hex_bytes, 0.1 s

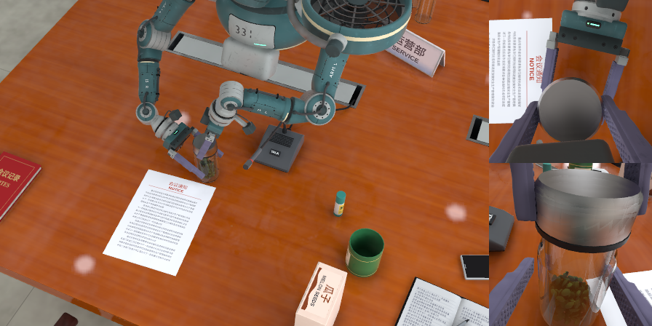R -118 1457 1143, 78 36 -52, -56 -1 -83, 80. L -127 1375 1145, -34 93 10, 27 0 96, 66. Camera 1510, -1 79 62, 100 1 0

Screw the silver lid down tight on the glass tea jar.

8008008008008008000008008008008008008004BB
